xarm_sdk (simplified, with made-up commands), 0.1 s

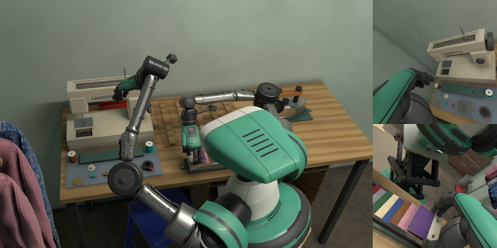R 410 -144 847, 1 1 -100, -77 64 0, 51, tips 15 14 124, 24 80 125, 7 80 125, -10 43 56, -22 41 51. L 549 26 1156, 0 0 -100, -100 0 0, 96, tips 15 12 123, 21 -106 124, 4 -106 125, -13 -107 122, -28 -104 102. Base. Camera -176 752 1986, 43 -61 -67, -80 -60 4
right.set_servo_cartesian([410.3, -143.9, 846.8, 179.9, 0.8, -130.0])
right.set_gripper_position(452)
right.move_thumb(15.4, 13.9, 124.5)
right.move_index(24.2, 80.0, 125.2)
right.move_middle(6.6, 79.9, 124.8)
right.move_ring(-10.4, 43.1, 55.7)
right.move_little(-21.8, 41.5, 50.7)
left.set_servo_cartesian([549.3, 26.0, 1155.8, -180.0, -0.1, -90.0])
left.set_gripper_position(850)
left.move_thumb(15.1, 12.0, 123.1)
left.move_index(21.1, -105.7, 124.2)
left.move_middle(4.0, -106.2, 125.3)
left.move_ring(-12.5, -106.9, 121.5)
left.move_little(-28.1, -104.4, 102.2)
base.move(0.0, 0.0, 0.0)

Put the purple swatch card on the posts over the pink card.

right.set_servo_cartesian([410.6, -143.9, 843.4, 179.9, 0.9, -130.0])
right.set_gripper_position(323)
right.move_thumb(16.1, 29.6, 122.5)
right.move_index(23.5, 71.9, 124.4)
right.move_middle(6.3, 71.7, 123.2)
right.move_ring(-10.7, 43.4, 55.4)
right.move_little(-21.2, 41.0, 51.6)
left.set_servo_cartesian([549.4, 26.1, 1155.8, -180.0, -0.1, -90.0])
